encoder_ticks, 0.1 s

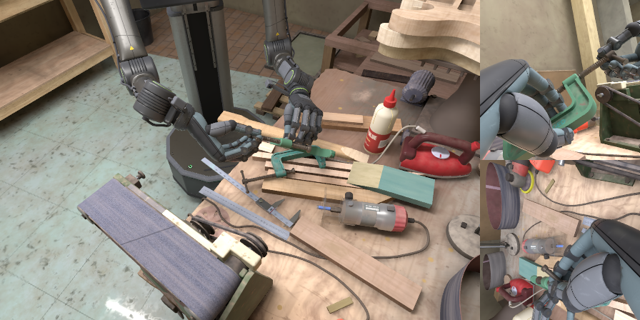R joints 45 -3 74 46 -81 83, 746 97 957, -14 98 -13, 61 -2 -79, 0, tips 19 48 146, 24 59 147, 4 70 150, -15 60 145, -33 63 130. L joints 4 4 104 40 -20 -9, 687 200 860, 73 -43 -53, -65 -18 -74, 19, tips 18 -38 148, 25 -76 149, 5 -75 148, -15 -74 145, -33 -73 129. Torso joints 721. Camera 1290 10 1495, -66 5 -75, 16 99 -7
2561,2011,2885,2570,1125,2997,0,19,48,146,24,59,147,4,70,150,-15,60,145,-33,63,130,2097,2099,3230,2500,1822,1943,19,18,-38,148,25,-76,149,5,-75,148,-15,-74,145,-33,-73,129,721

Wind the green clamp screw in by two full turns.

2560,2013,2886,2576,1126,2996,0,17,58,143,24,53,145,5,62,147,-15,60,145,-33,62,130,2096,2100,3231,2503,1822,1939,4,20,-69,136,24,-60,143,5,-68,146,-14,-72,144,-33,-73,129,721
